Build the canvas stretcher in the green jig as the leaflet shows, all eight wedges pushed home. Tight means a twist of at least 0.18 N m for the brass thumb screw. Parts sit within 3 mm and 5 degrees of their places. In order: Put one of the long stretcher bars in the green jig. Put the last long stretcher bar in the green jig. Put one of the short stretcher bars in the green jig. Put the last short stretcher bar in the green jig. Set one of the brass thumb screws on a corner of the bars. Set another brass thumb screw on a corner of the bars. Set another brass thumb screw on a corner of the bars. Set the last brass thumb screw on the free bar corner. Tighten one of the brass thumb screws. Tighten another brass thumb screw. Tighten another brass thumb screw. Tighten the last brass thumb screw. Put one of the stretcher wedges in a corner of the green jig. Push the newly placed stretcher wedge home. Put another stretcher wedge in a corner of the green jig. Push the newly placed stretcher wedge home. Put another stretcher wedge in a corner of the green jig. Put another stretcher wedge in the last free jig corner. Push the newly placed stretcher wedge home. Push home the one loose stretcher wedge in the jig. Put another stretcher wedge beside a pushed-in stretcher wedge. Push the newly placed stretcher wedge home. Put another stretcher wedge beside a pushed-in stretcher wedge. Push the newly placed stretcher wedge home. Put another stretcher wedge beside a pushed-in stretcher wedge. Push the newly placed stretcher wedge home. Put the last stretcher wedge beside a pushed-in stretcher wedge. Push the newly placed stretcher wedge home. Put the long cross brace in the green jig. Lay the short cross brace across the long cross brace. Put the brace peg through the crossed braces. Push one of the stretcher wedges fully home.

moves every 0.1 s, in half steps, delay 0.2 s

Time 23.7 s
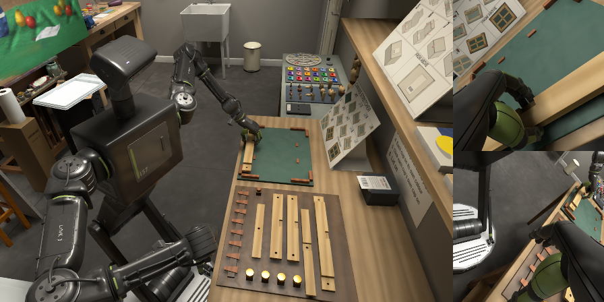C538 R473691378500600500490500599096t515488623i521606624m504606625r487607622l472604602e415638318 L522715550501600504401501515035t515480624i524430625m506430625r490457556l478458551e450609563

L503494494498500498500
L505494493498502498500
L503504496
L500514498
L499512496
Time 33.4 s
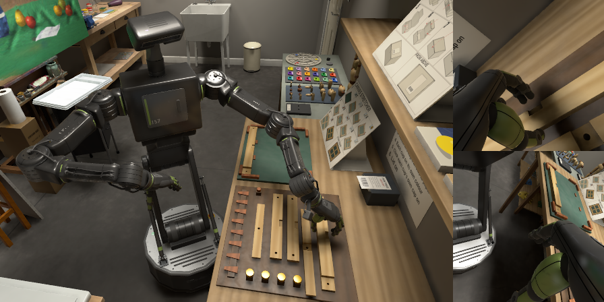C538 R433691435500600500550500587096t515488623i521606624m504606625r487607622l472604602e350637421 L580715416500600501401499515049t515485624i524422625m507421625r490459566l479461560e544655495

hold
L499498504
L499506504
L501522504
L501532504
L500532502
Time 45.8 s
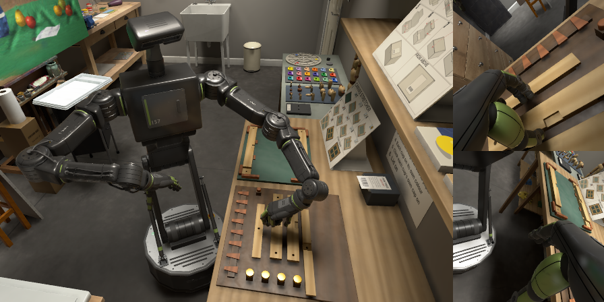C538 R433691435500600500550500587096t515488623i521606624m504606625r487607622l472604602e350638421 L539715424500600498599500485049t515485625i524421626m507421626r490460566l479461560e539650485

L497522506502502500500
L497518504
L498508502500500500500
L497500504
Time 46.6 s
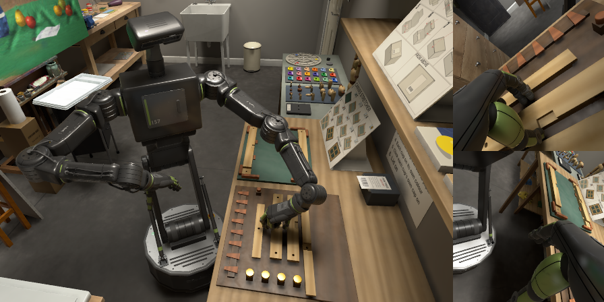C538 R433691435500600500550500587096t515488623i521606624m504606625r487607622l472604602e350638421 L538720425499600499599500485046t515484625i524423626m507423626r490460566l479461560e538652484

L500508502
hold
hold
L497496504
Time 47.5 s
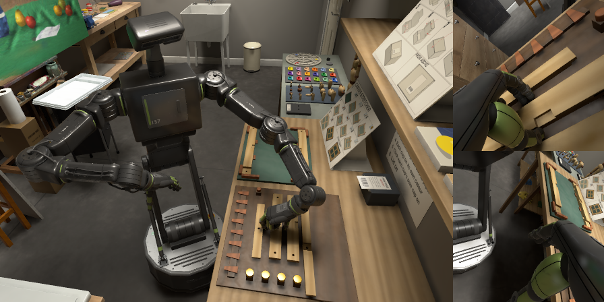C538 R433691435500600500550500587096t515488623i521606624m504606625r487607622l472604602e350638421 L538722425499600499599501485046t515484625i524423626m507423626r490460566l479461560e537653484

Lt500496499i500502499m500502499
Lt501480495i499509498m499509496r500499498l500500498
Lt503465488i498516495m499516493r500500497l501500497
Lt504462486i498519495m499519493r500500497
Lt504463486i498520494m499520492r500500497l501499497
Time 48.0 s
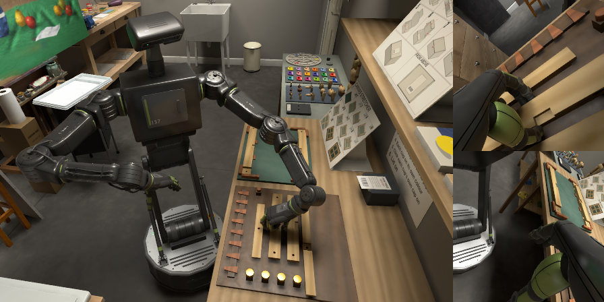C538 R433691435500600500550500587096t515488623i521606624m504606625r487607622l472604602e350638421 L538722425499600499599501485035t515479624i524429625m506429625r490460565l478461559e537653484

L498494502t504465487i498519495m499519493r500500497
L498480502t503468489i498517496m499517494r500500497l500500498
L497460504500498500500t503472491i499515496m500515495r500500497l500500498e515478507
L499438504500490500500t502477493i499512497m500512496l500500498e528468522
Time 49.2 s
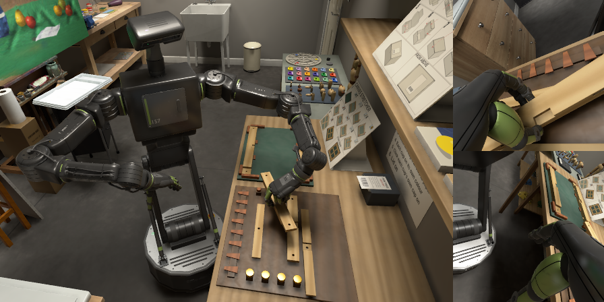C538 R433691435500600500550500587096t515488623i521606624m504606625r487607622l472604602e350638421 L542703445500600499595500531035t515479624i523429625m506429625r490458557l478458551e558642525

L513498590502448502500
L513496590502448502500t502476494
L513496590502448502500i499511497
L513498590502448502500
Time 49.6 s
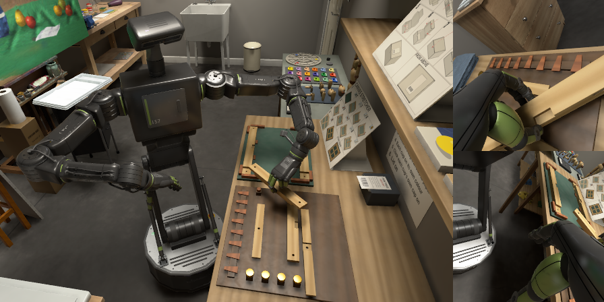C538 R433691435500600500550500587096t515488623i521606624m504606625r487607622l472604602e351638421 L545703464499600499576501565034t515479624i523430625m506429625r490457556l478458551e557634552

L513498592502448500500t502478495i499510498m499510497
L514498596502450500500
L514500596502452500500t501479495
L511516580502458502500t501480495i499510498m500510497
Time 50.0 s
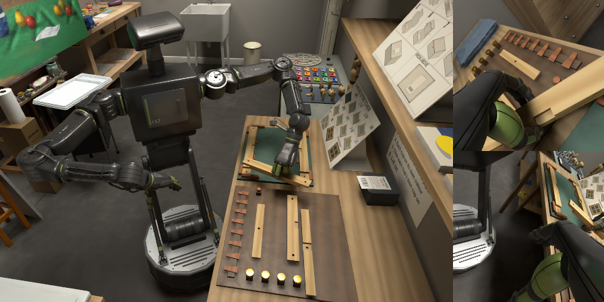C538 R433691435500600500550500587096t515488623i521606624m504606625r487607622l472604602e351638421 L548703484499600500545501589035t515479624i523429625m506429625r490457556l478458551e549622573

L507534556502468500500t501481495m500509497e475486532
L504540531502482500500t501481496i499509498e494502509
L500536510500492500500t501482496
L498522502t501481496
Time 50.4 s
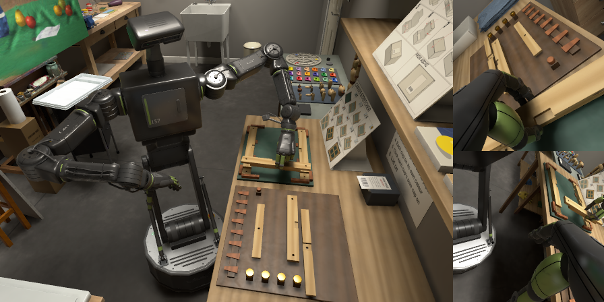C538 R433691435500600500550500587096t515488623i521606624m504606625r487607622l472604602e351638421 L551708500498600500518500598035t515479624i523429626m506429625r490457556l478458551e543618581

hold
hold
hold
hold
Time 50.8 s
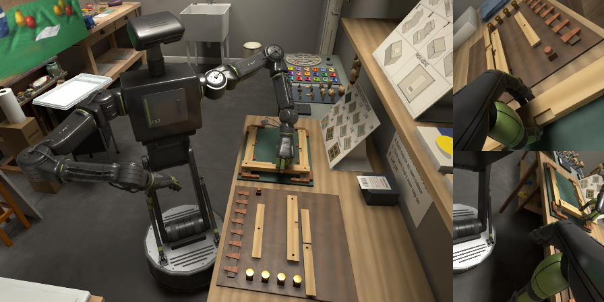C538 R434691435500600500550500587096t515488623i521606624m504606625r487607622l472604602e351638421 L551713500498600500516500599035t515479624i523429626m506429625r490457556l478458551e544618580

L500498498501500506500
L501500496500498510500
L501508496
L500514500
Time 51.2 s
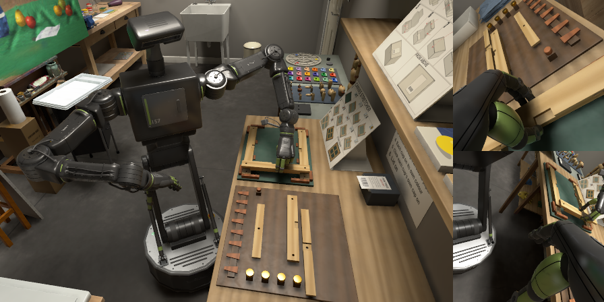C538 R433691435500600500550500587096t515488623i521606624m504606625r487607622l472604602e351638421 L551713500495600500516501599035t515479624i523429626m506429625r490457556l478458551e544620580

L500510500500500500500
L502504500
L500504500500500498500
L496508499499500494500
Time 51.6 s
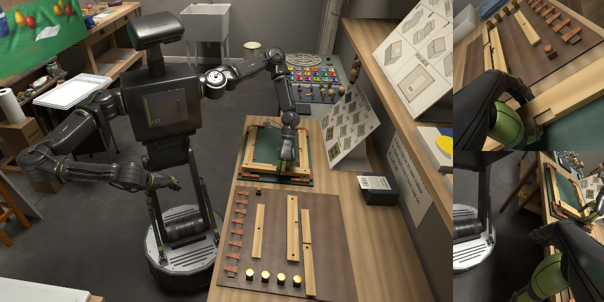C538 R433691435500600500550500587096t515488623i521606624m504606625r487607622l472604602e351638421 L552715499493600500515501599035t515479624i523429626m506429625r490457556l478458551e545621579

L493506495
L492502490
L493500493500500502500
L496502497501500504500
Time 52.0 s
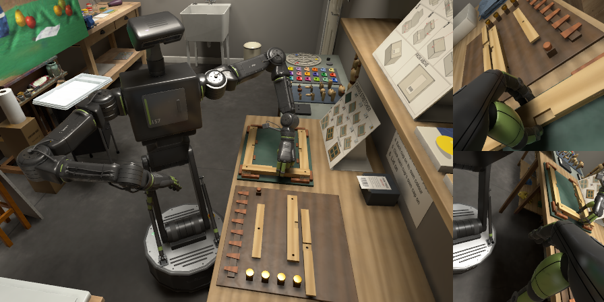C538 R433691435500600500550500587096t515488623i521606624m504606625r487607622l472604602e351638421 L551717498496600500515501599035t515479624i523429626m506429625r490457556l478458551e547621577

L500500498
L504500499
L502500500498500498500
L498504500499500496500
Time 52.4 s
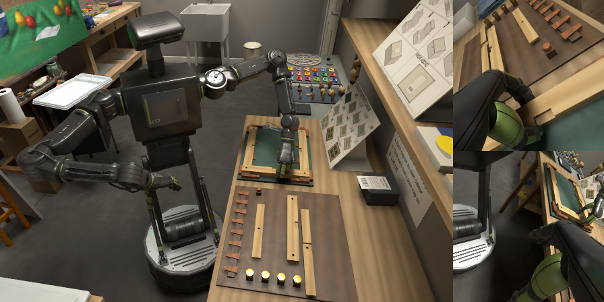C538 R433691435500600500550500587096t515488623i521606624m504606625r487607622l472604602e351638421 L551718498494600500515501599035t515480624i523430625m506430625r490457556l478458551e547622576

L496508501499500496500
L496512501
L496510501
L498502502
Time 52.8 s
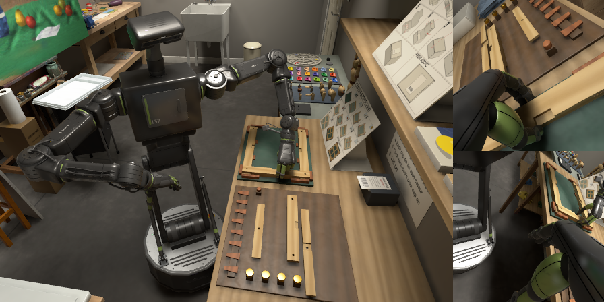C538 R433691435500600500550500587096t515488623i521606624m504606625r487607622l472604602e351638421 L551720498496600499515501599035t515480624i523430625m506430625r490457556l478458551e548623576

Lt501479495m500508498
hold
Lt501484496i500507498m500506498
Lt500495499i500502499m500502499
L496498501t500501500i500499500m500499500
Lt500504500i500497500m500497500
L498496502t500505500i500495500m500495500
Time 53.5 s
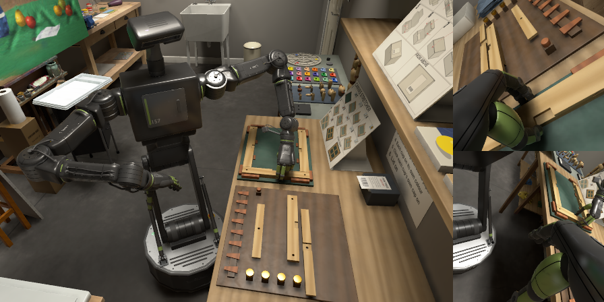C538 R433691435500600500550500587096t515488623i521606624m504606625r487607622l472604602e351638421 L551721498496600499515501599037t515480624i524428625m506428625r490457556l478458551e548623576

L498492502t500506500i500493500m500494500r500502504l501502502
L498486500t500503500i500495500r500501503l500501502
L498478500t501500500i500498500r500502507l501502506
L498468500r500500504l500501503
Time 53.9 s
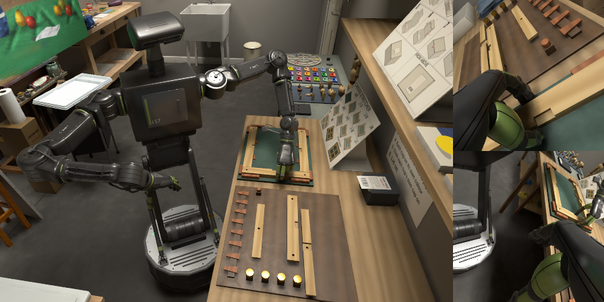C538 R433691435500600500550500587096t515488623i521606624m504606625r487607622l472604602e351638421 L551720498496600499515501599049t514486624i524422625m506422625r490458558l478459552e547623576

L500460500500498500500r500500504l501502503
L503456494500496500500r500500502l501501503
L516456479500486500500r500500502
L534460462502474500500r500500502l500500502
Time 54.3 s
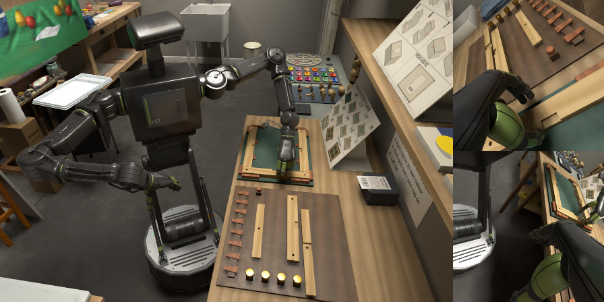C538 R433691435500600500550500587096t515488623i521606624m504606625r487607622l472604602e351638421 L552712497496600499514501599048t515485624i524422625m506422625r490459563l479461557e545619579

L552474443502464500500
L563488429502456498500r500501501
L564496423502452498500
L562498424500450498500
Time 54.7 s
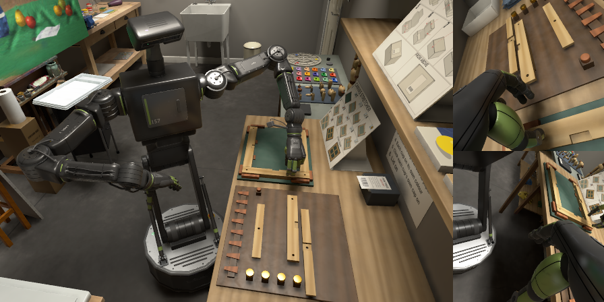C538 R433691435500600500550500587096t515488623i521606624m504606625r487607622l472604602e351638421 L563706486497600500489499599048t515485624i524422625m506422625r490459565l479461559e549619572

L552498418500446498500
L541496404500442498500
L522496394503438496500
L495496389503436496500
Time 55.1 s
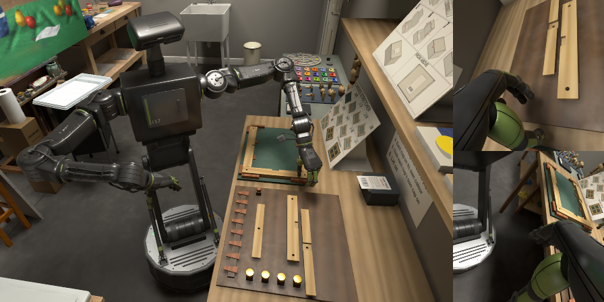C538 R433691435500600500550500587096t515488623i521606624m504606625r487607622l472604602e351638421 L575707468497600500451499587048t515485624i524422625m506422625r490460566l479461559e555631559

L466496390501436496500e510572376
L443496395501436494500
L427494402503440494500
L423498412503444496500
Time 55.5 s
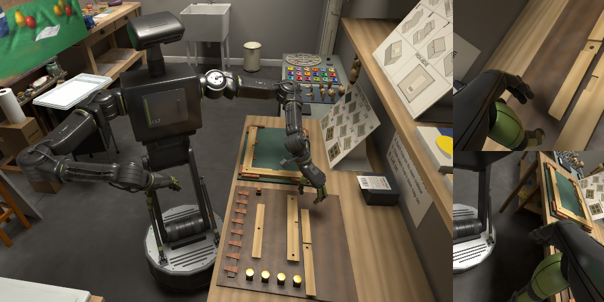C538 R434691435500600500550500587096t515488623i521606624m504606625r487607622l472604602e351637421 L570706444498600499416499555048t515485624i524422625m506421625r490460566l479461559e558647534

L429502423503452496500
L443516438503464496500
L461530460502476498500e463522426
L479534480500486498500
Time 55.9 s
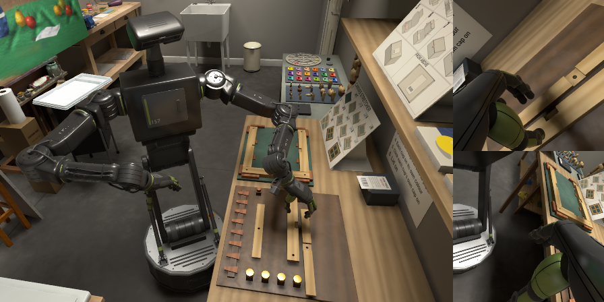C538 R433691435500600500550500587096t515488623i521606624m504606625r487607622l472604602e351637421 L556709427500600501402500522048t515485624i524422625m506421625r490460566l479461559e549657507

L491528494500492498500
L496514501500498500500
L500502502
hold
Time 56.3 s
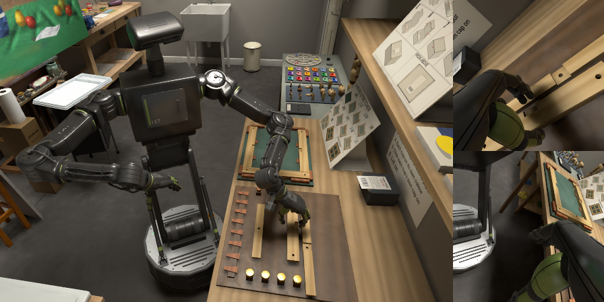C538 R433691435500600500550500587096t515488623i521606624m504606625r487607622l472604602e351637421 L553715424500600501401500514048t515485624i524422625m506421625r490460566l479461559e546660502

hold
hold
L500510502
L502520502
L502524502
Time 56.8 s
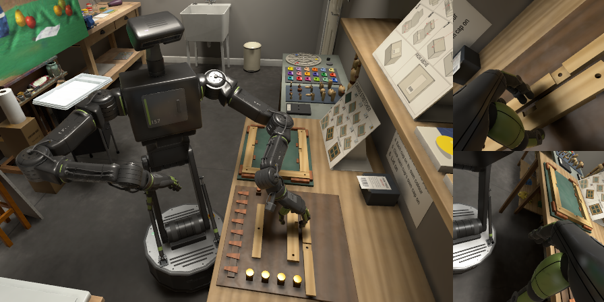C538 R433691435500600500550500587096t515488623i521606624m504606625r487607622l472604602e351637421 L553716424500600501401500515048t515485624i524422625m506421625r490460566l479461559e546660502

L500520502
L498512502
L497502504498500500500
L491496504
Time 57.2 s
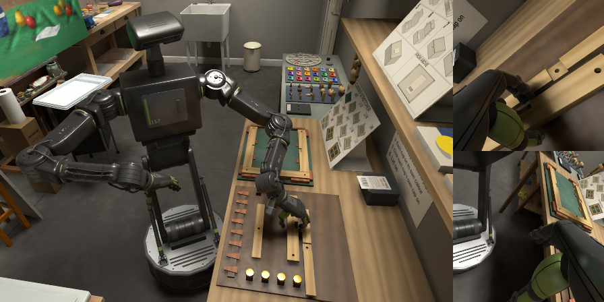C538 R433691435500600500550500587096t515488623i521606624m504606625r487607622l472604602e351638421 L554720424500600501401500515048t515485624i524422625m506421625r490460566l479461559e545662502

L485498503
L487506502
L494512501
L498510502
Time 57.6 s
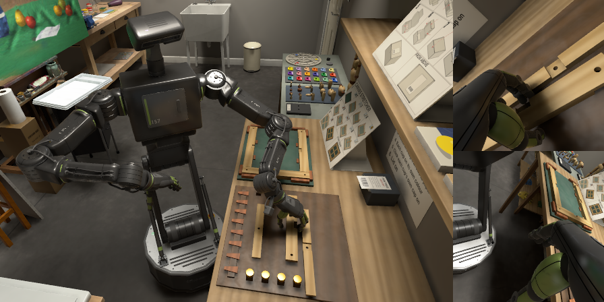C538 R433691435500600500550500587096t515488623i521606624m504606625r487607622l472604602e351638421 L552721425501600500401501515049t515485624i524421625m506421625r490460566l479461559e545663502

Lm500501500
hold
hold
Lt500495500i500505500m500505500
hold
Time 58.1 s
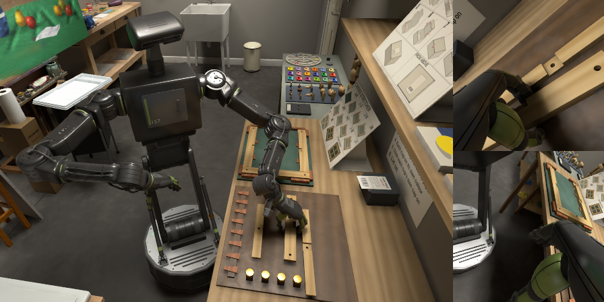C538 R433691435500600500550500587096t515488623i521606624m504606625r487607622l472604602e351638421 L552722425500600501401500515048t515485624i524422625m506422625r490460566l479461559e544663502

Li500505500m500502500
Lt500496500i500505500m500498500
Li500505500
Lt500501500i500501500m500501500
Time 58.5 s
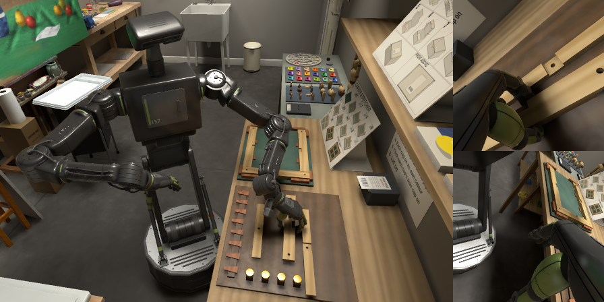C538 R433691435500600500550500587096t515488623i521606624m504606625r487607622l472604602e351638421 L552722425500600501401500515039t515480624i524427625m506424625r490460566l479461559e544663502

Lt501485497i499507499m500510498r500500499l500499499
Lt503468490i498515496m499517495r500500497l501499498
Lt504457482i498522493m499520492l501499497
Lt504461484i498521493m499518493r500500497
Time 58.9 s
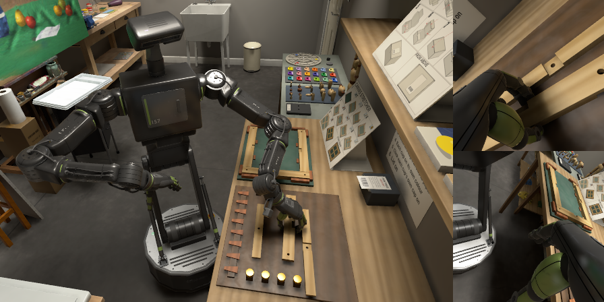C538 R433691435500600500550500587096t515488623i521606624m504606625r487607622l472604602e351638421 L552722425500600501401500515035t515478624i524428626m506427625r490460565l479461558e544663502

Lt504462485i498522493m500519493r500500497l500500498
Lt503465487i498520494m500518494r500500497l500500498
L498486502t503470490i498517496m499515496r500500497l500500498
L498468502t502475493i498514497m499512497r500500497l500499498
L500448502500504500500t502480494i498512497m499510497l500499498
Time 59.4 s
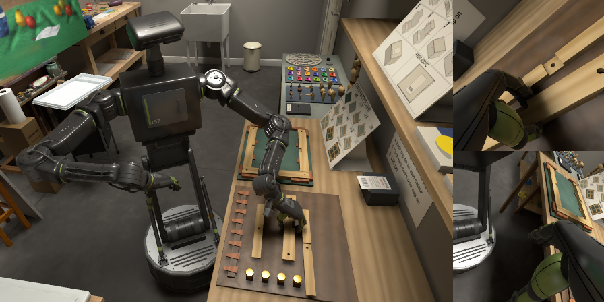C538 R433691435500600500550500587096t515488623i521606624m504606625r487607622l472604602e351638421 L552722425500600501401500515034t515477624i524429625m507428625r490460560l479460555e544663502

L499430504500510500500t501484496i499510498m500508497r500499498l500499498
L499426524500518500500t501487497i499508498m500507498l500499498e529462528
L501438559500526500500t501485497i499509498r500499499
L503460592500534498500t502481496i499511498m499509498r499499499
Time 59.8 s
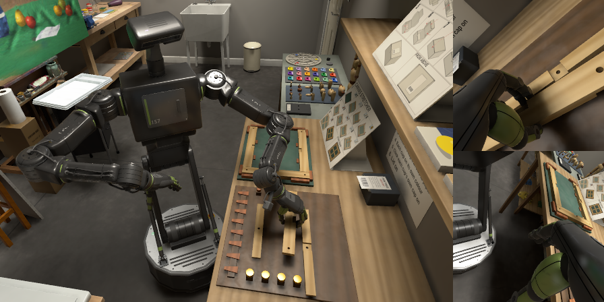C538 R433691435500600500550500587096t515488623i521606624m504606625r487607622l472604602e351638421 L552710425500600500402500520035t515478624i524428625m507428625r490459558l478459552e549657506

L504482615500542498500t502476494i498512497m499510497
L502494625500546500500t503475493i498513497m499511496r500499499
L502498627500546500500r500499499
L502498627502548500500t502477494m500510497
